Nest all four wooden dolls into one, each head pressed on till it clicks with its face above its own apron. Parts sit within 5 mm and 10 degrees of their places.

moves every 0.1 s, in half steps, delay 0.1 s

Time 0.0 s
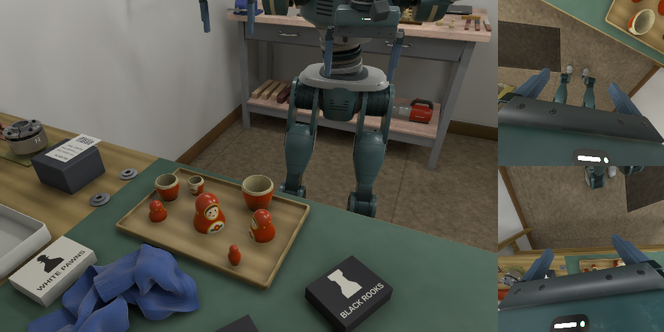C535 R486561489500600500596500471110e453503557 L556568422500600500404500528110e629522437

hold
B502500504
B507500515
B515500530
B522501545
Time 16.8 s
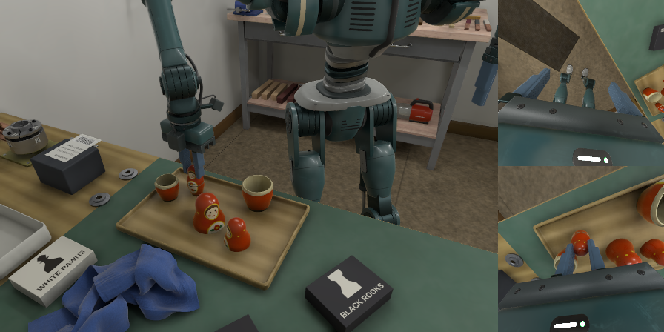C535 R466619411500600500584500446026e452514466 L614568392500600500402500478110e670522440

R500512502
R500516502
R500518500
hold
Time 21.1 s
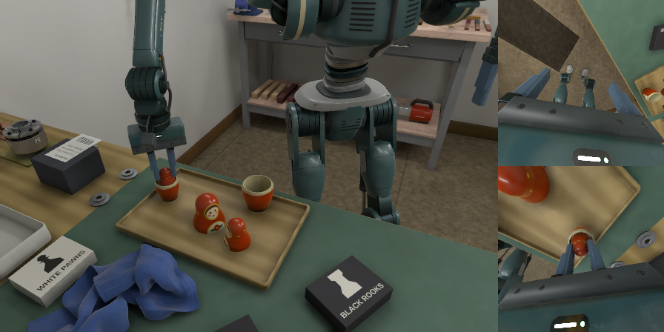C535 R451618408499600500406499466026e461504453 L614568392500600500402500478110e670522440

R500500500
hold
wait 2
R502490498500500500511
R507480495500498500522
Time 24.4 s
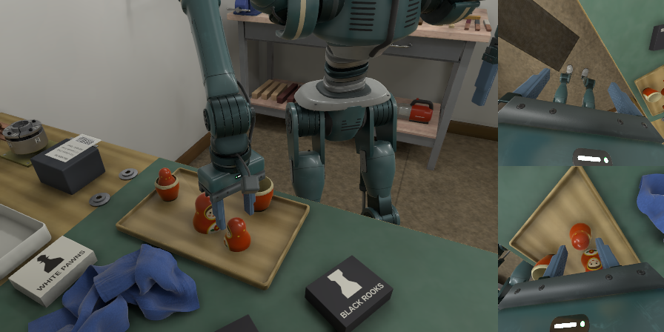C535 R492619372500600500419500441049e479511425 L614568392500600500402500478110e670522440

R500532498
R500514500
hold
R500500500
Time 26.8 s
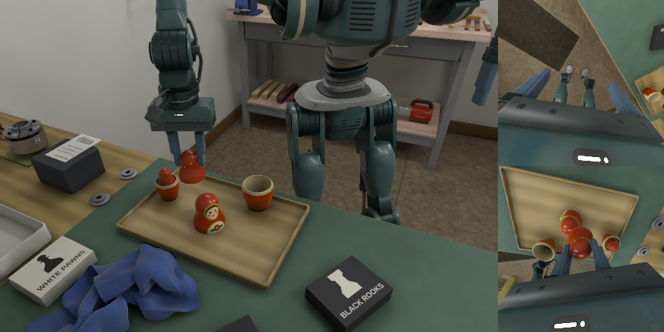C535 R468598393500600499401500514036e470495449 L614568392500600500402500478110e670522440

R420508569502572502500e503482529
R435514555502558502500e499492516
R459518535500538500500e495502505
R478518518500520500500e496504499
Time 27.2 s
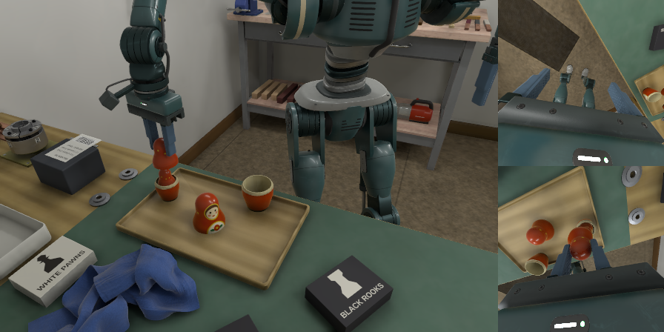C535 R452600407499600500419499559036e469491457 L614568392500600500402500478110e670522440

R491512506
R498504502
hold
hold
hold
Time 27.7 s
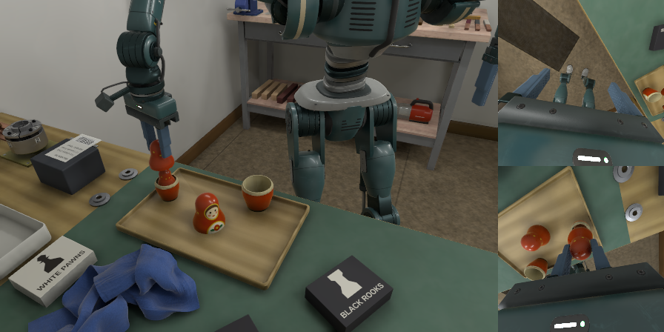C535 R451602408499600500422499563036e469492457 L614568392500600500402500478110e671522440

hold
R502500500
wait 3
R500512500
R500526498
R500542498500502500500
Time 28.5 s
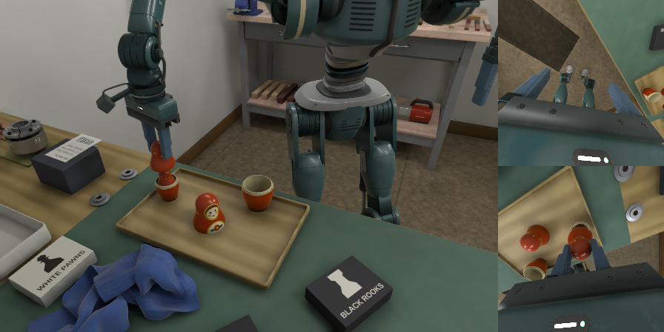C535 R451604408499600500422499563036e469492456 L614568392500600500402500478110e670522440

R500548498
R502540500
R502526500
R500516500
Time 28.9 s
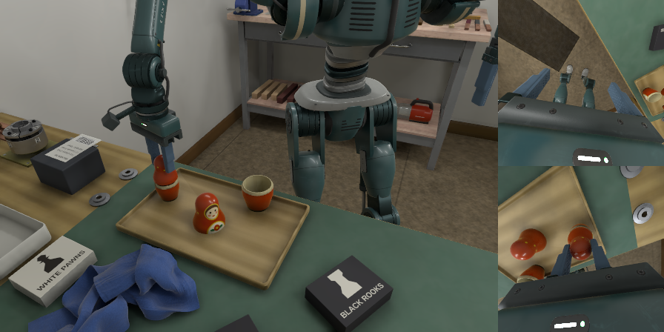C535 R451612408499600500423499563036e467497452 L614568392500600500402500478110e670522440

R500514500
R500514500
R500514500
R500518500
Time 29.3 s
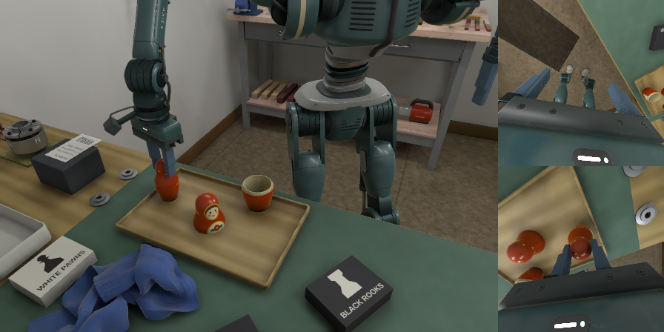C535 R451614408499600500423499563036e466499450 L614568392500600500402500478110e670522440

R500520500
R500520500
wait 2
R500510500
R500496500
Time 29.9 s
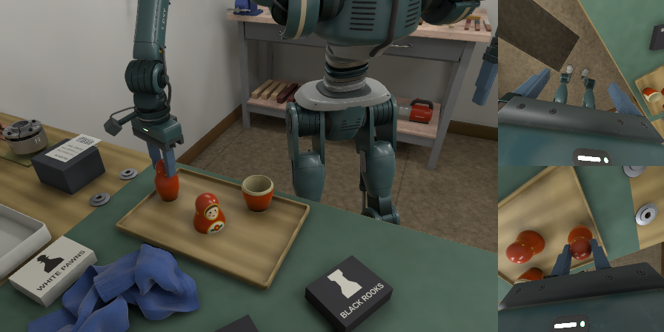C535 R451615408499600500423499563036e466500450 L614568392500600500402500478110e671522440

R500462500
R502426500
R508412499500504500500
R519424497500514500500
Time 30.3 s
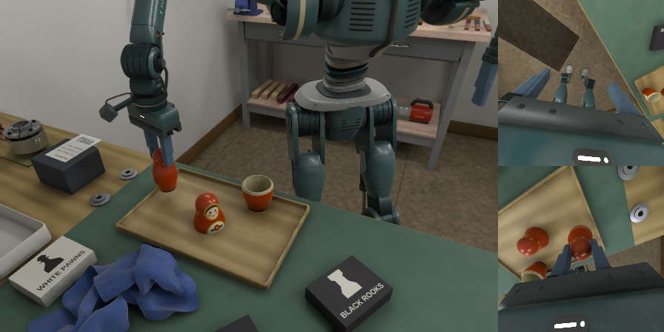C535 R452605408499600500423499563036e468495454 L614568392500600500402500478110e670522440

R548452493500532498500e528466513
R580478486500550498500e525478498
R607494481500568500500e528482483
R624500478500580500500e536484470
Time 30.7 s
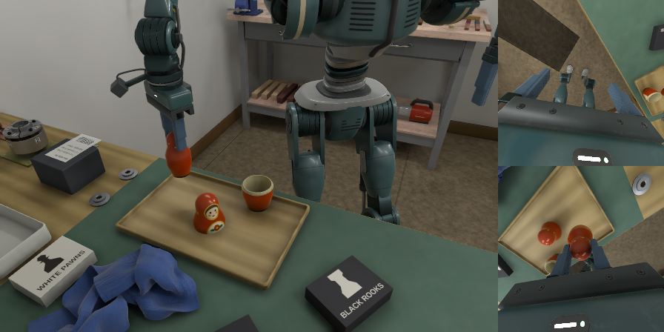C535 R464596406499600500443500582036e474487457 L614568392500600500402500478110e670522440

R632500477500588498500e541486463
R632500477500588498500e544490461
R618500479500578498500e537494462
R599500481500566498500e524502470
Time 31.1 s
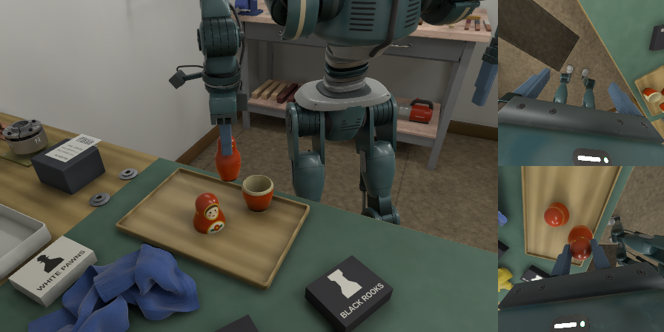C535 R491596401499600500501500600036e483484450 L614568392501600500402500478110e670522440

R565498488498544498500e509506481
R536500494500524500500e502504490
R513500498500510500500
hold
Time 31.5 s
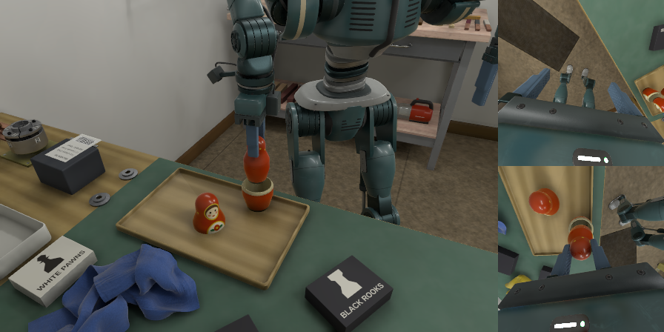C535 R504596399499600500528500596036e487484445 L614568392500600500402500478110e670522440

hold
hold
hold
R500506500
R500518500e490514490
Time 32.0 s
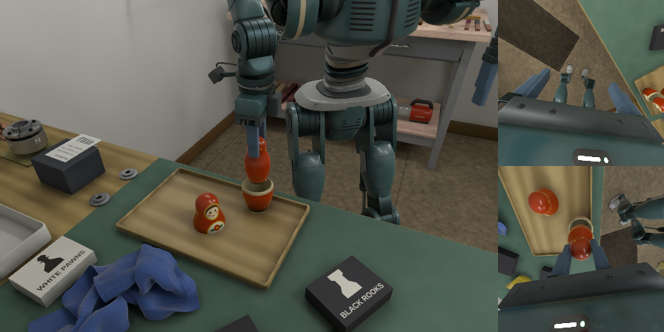C535 R503596399499600500529500596036e486484445 L614568392500600500402500478110e670522440

R500538500500502500500e477530480
R500552498e473542471
R502560498e474546467
R502558498500502500500e475548469
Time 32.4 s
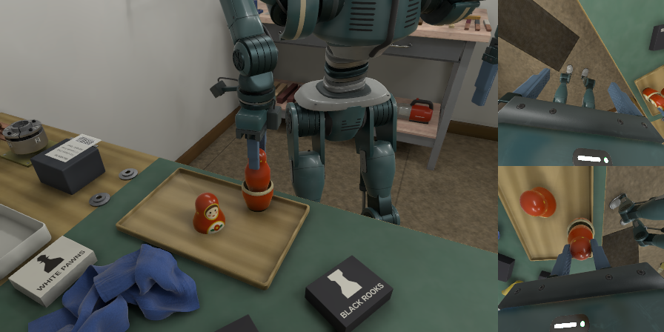C535 R503605399499600500529500596036e483490441 L614568392500600500402500478110e670522440

R502544500e480538478
R500526500e486524487
R500510500e489514496
R500504500500500500510e489510502
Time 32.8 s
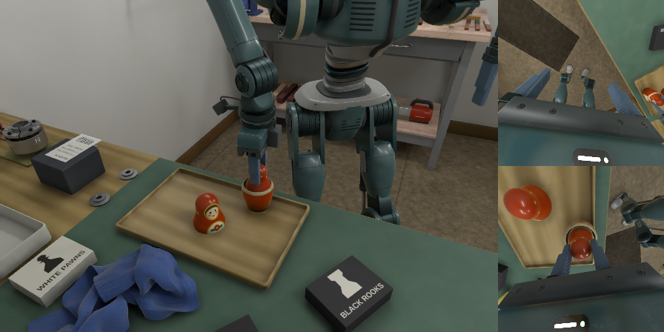C535 R504613398499600500530500595036e479498436 L614568392500600500402500478110e670522440

hold
hold
hold
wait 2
R500492500500500500511
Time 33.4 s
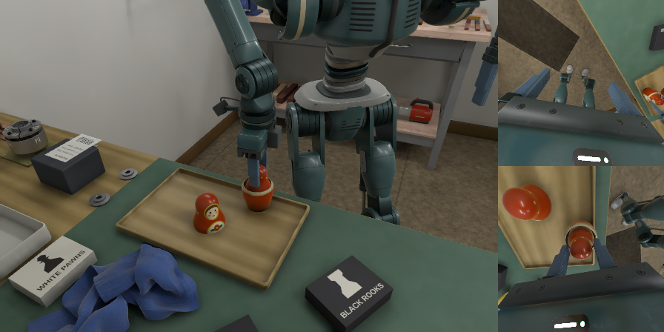C535 R504613398499600500531500595046e477499436 L614568392500600500402500478110e670522440

R500480500500500500522
R496462497
R487452494498498500500
R466460484498494500500
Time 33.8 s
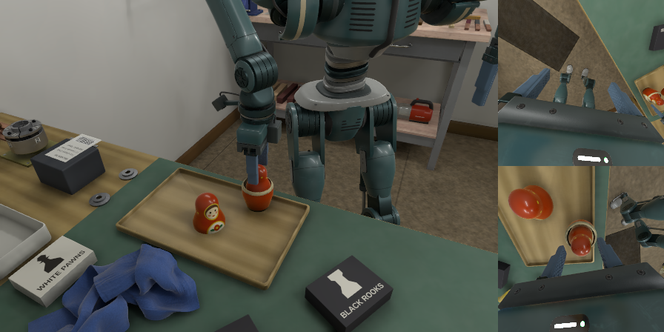C535 R503609398499600500531500595064e476497439 L614568392500600500402500478110e670522440

R444476473500490500500
R422492461500486500500
R411502455500484500500
R416518460500486500500
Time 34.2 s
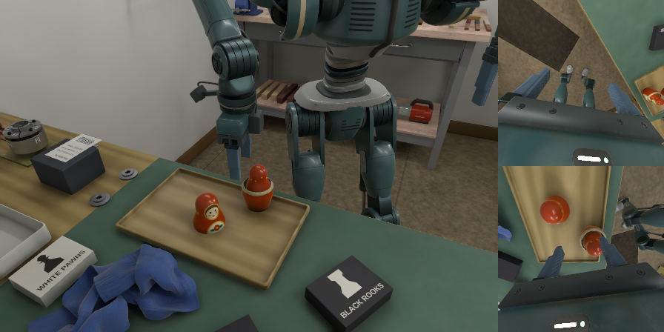C535 R492603393500600500524501597068e469499446 L614568392500600500402500478110e670522440

R431528467500488500500
R455528478500492502500
R478520488500496502500
R492510497
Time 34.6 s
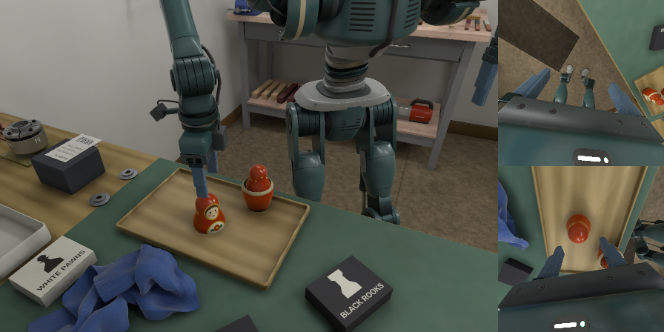C535 R478608386500600500516500599068e463508445 L614568392500600500402500478110e671522440

hold
hold
hold
R500506498
R500514498
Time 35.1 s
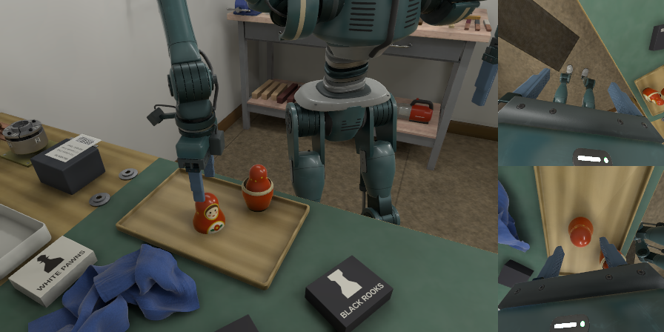C535 R477609386500600500515500599068e463509444 L614568392500600500402500478110e670522440

R500532500
R500546500500500500496
R500554500
R500552500500500500492
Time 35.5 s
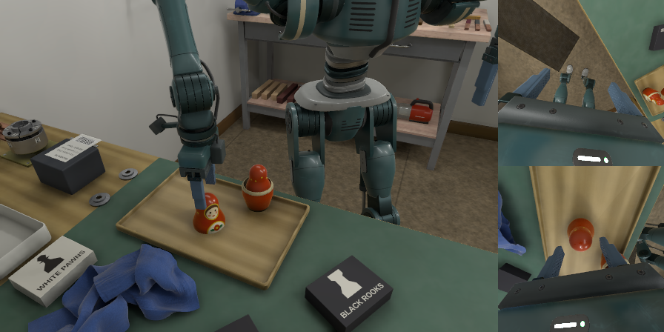C535 R477615385500600500515500599065e464512441 L614568392500600500402500478110e670522440

R500536500
R500520500
R500508500498500500500
hold
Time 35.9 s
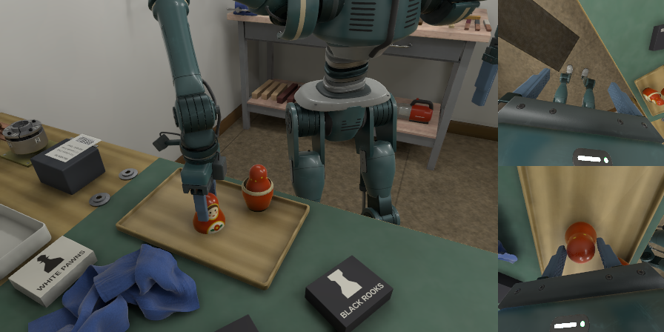C535 R477623385500600500515500599057e464516438 L614568392500600500402500478110e670522440

hold
R500500500500500500478
hold
hold
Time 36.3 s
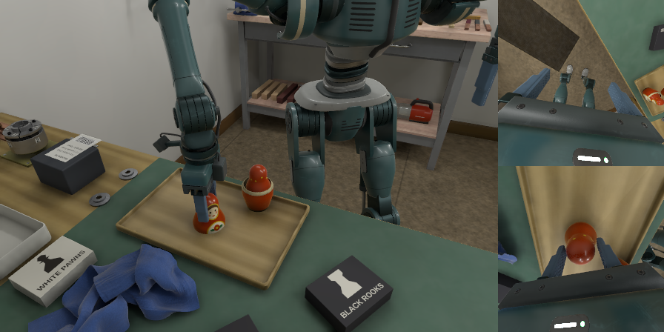C535 R477623386500600500515500599054e464516438 L614568392500600500402500478110e670522440

hold
hold
hold
R500490500500498500500
R502478500500492500500
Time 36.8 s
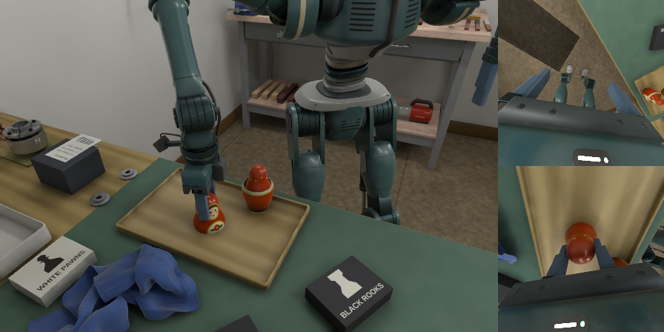C535 R477623386500600500515500599046e464516438 L614568392500600500402500478110e670522440

R511450506500476500500
R523424510500456500500
R534402516500432500500
R541398522500416500500
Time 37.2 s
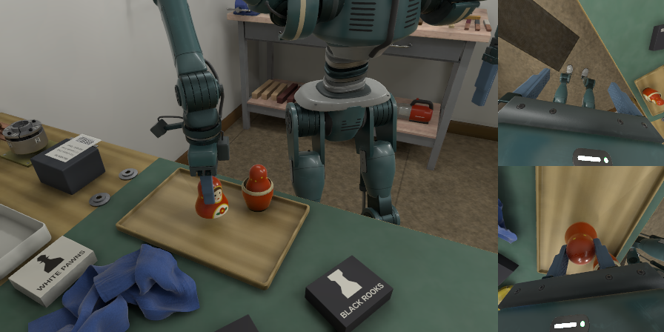C535 R480611387500600499492501600046e463511443 L614568392500600500402500478110e670522440

R544412524500406500500
R544432524502404500500
R545462522502404500500
R547484523500404500500
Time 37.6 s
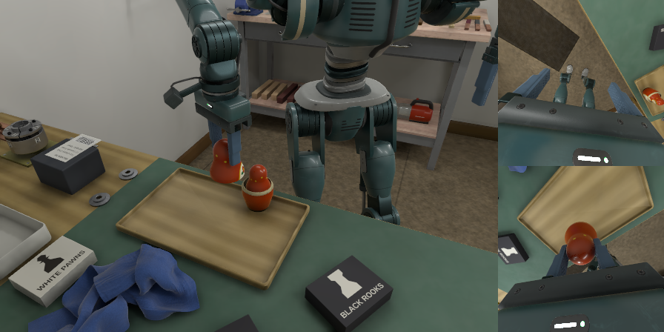C535 R489594392500600499431500572046e461505453 L614568392500600500402500478110e670522440

R546498525500402500500
R544500524500404500500
R541500520500416500500
R534500516500430500500
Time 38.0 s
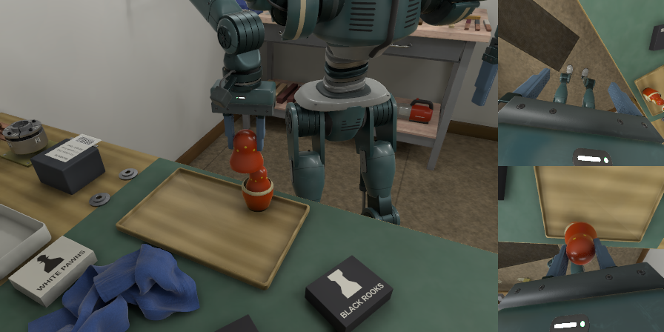C535 R499593397499600499401499510046e459507454 L614568392500600500402500478110e670522440

R522500512500452500500
R513500506500474498500
R506500503500490498500
hold
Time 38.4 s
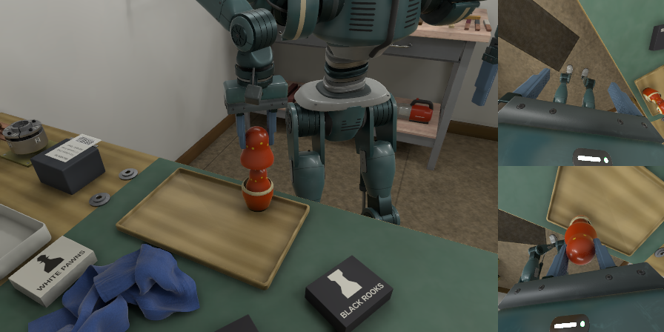C535 R503593399500600499402500480046e459508453 L614568392500600500402500478110e670522440

hold
hold
R500506498502500502500
R500514498501500504500
R500532500501500504500
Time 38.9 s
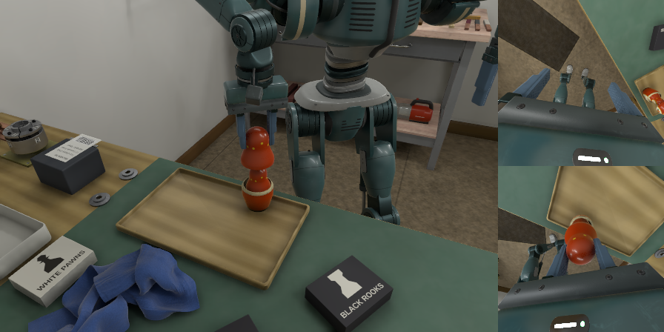C535 R503593399499600500402499480046e459508452 L614568392500600500402500478110e670522440

R500548500501498504500
R500556500
R500554500
R500538500
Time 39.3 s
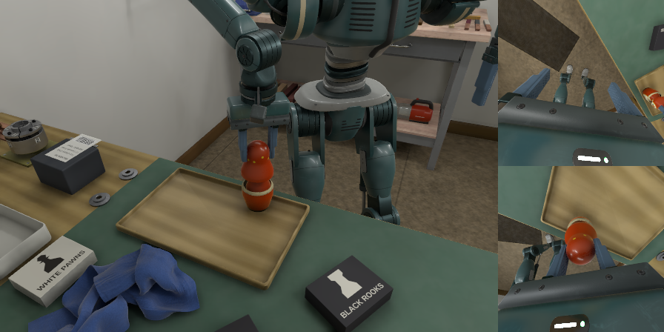C535 R503602399496600501402496479046e462509447 L614568392500600500402500478110e670522440

R500522500
R500512500
R500508500
R500506498
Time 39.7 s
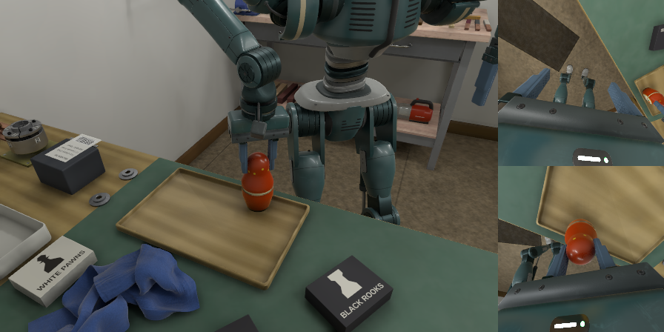C535 R503609399496600501402496479046e462511444 L614568392500600500402500478110e670522440

R500506500
R498506500498498498500
R498508502
R498510502499500496500
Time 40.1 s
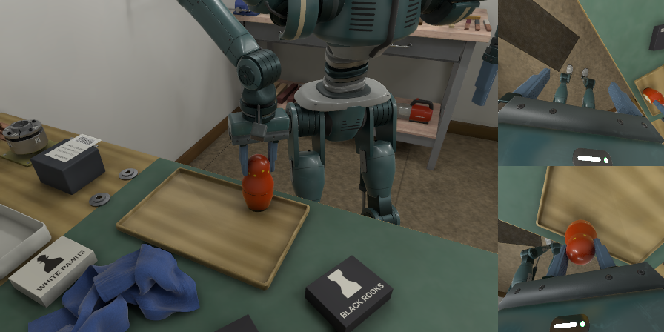C535 R503609399497600500402497478046e462512444 L614568392500600500402500478110e670522440

R498512502
R498516500501500496500
R498518500
hold
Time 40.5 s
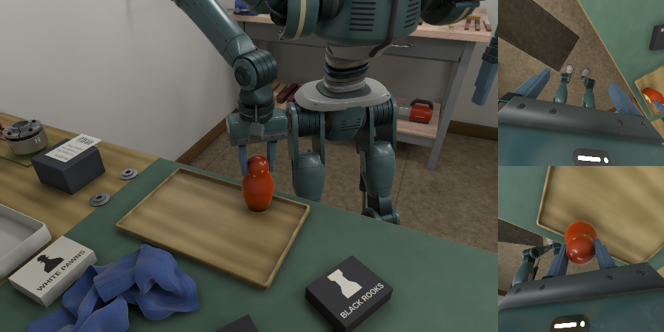C535 R503610399499600500402499478046e461513445 L614568392500600500402500478110e670522440

hold
R498510500
R498502500
R500496500
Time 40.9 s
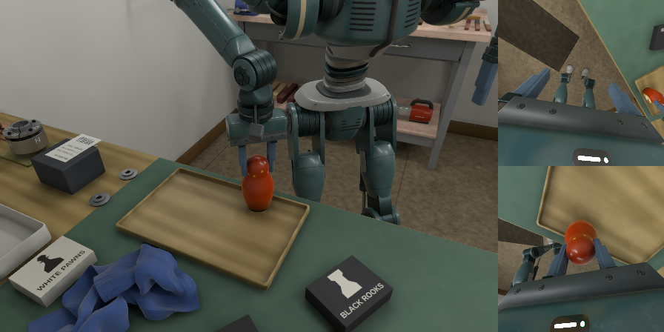C535 R503610399499600500402499478046e461513445 L614568392500600500402500478110e670522440

R500490500
hold
hold
hold
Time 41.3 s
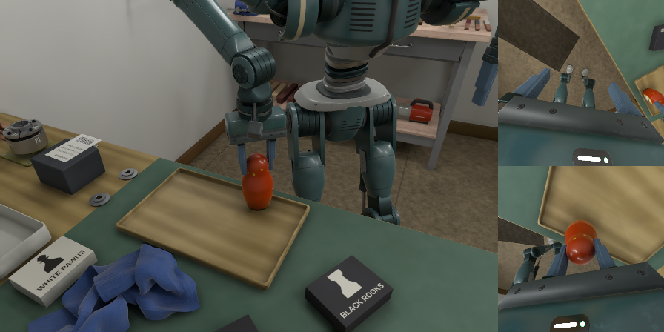C535 R502609399500600500402500478046e460513446 L614568392500600500402500478110e670522440

hold
R500502500
R500504500
R500504500
R500504500500500500512
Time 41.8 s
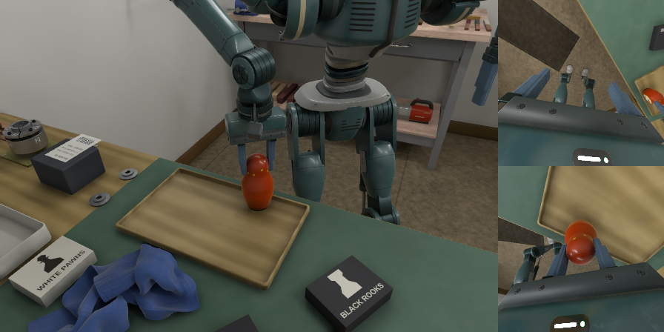C535 R502609399500600500402500478046e460513446 L614568392500600500402500478110e670522440

hold
hold
hold
hold
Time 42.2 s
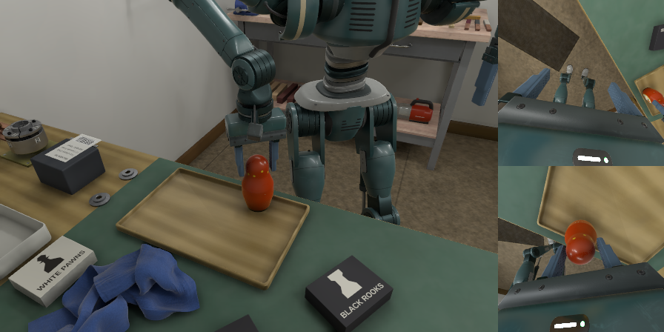C535 R502610399500600500402500478058e460513446 L614568392500600500402500478110e670522440

hold
R500494500500500500510
R500486500500500500520
R500468500
R500448502500500500511
R501428506
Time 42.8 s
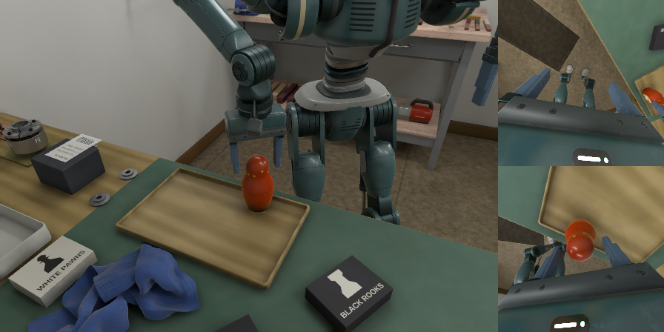C535 R502606399500600500402500478078e460512447 L614568392500600500402500478110e670522440

R504420513
R507424526
R510436534
R509460530
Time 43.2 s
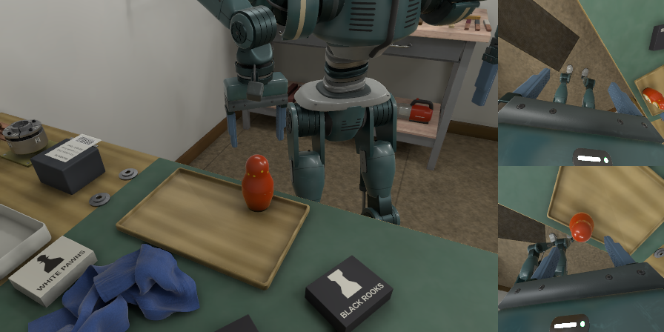C535 R503590402500600499402500478083e458508456 L614568392500600500402500478110e670522440

R507480520
R502494509
hold
hold
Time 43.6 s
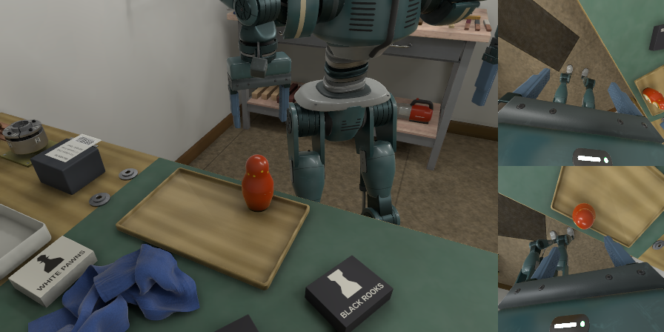C535 R505584406500600500402500478083e457506460 L614568392500600500402500478110e670522440

hold
hold
hold
hold
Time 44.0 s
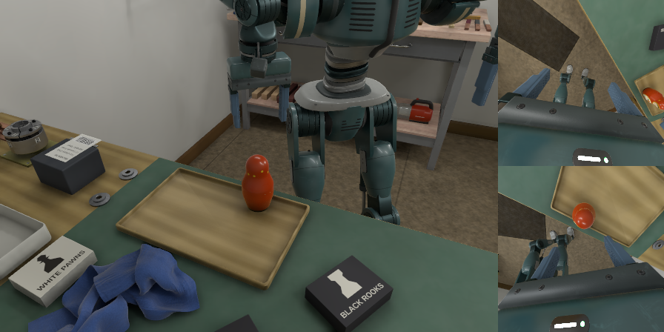C535 R505584406500600500402500478083e457506460 L614568392500600500402500478110e670522440

hold
hold
hold
hold
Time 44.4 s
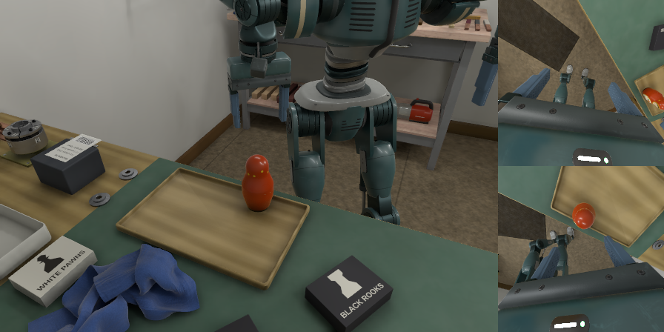C535 R505584406500600500402500478083e457506460 L614568392500600500402500478110e670522440

done
